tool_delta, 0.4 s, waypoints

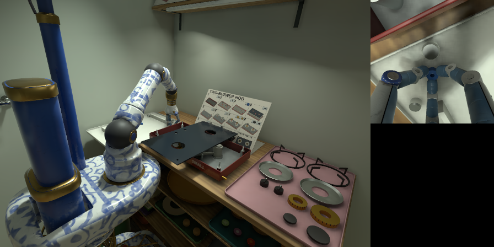R -73 509 1184, 2 100 1, -99 2 13, 15, tips 0 -15 146, 14 8 146, -13 8 146. Base. Camera 527, 2 38 92, 100 -4 0

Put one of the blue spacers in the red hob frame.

R504492415500500501485t500504498i494497497m506496497 B500500500
